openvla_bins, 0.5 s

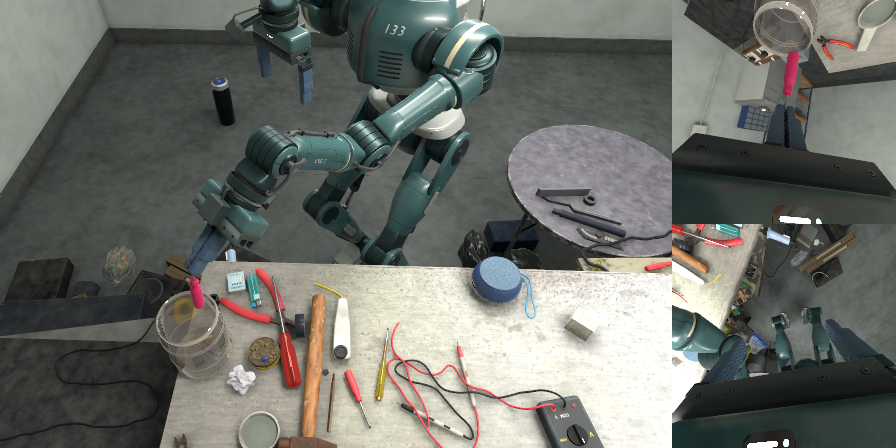R -99 -274 933, -1 64 77, -69 -56 46, 110. L -215 62 732, -58 80 14, 68 57 -46, 3. Camera 1699, 1 -64 -77

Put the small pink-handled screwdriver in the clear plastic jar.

128 128 128 128 128 128 255 105 130 124 128 126 127 0
